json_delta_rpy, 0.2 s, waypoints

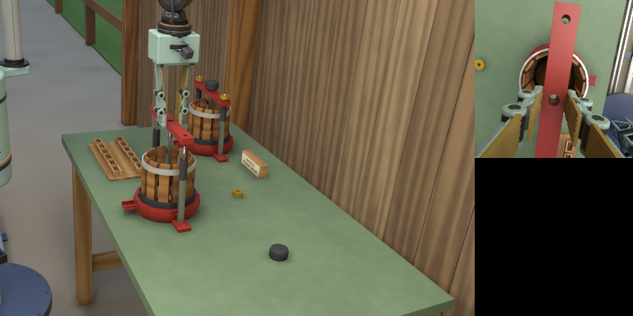R 563 348 291, 0 0 -100, -39 -92 0, 34. Base. Camera 1622 -680 832, -57 72 -40, 76 65 9

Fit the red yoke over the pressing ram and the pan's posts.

{"arm": {"position": {"x": 0.7, "y": 0.7, "z": -3.0}, "grip": 0.00}, "base": {"forward": 0.1, "left": -0.1, "turn_left": 0.0}}
